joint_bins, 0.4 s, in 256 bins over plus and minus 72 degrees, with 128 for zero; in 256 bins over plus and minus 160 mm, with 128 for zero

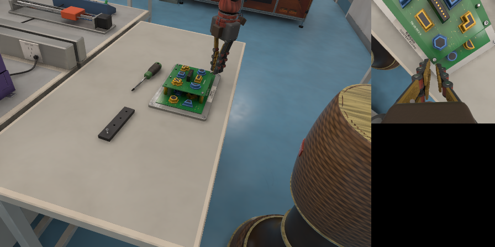R joints 21 24 35 88 1 33 -88, 566 -203 72, 1 0 -100, 91 -41 0, 13. Torso joints 261. Camera 335 660 531, 27 -71 -65, -90 -43 11

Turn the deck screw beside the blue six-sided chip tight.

123 130 127 126 128 129 133 25 128
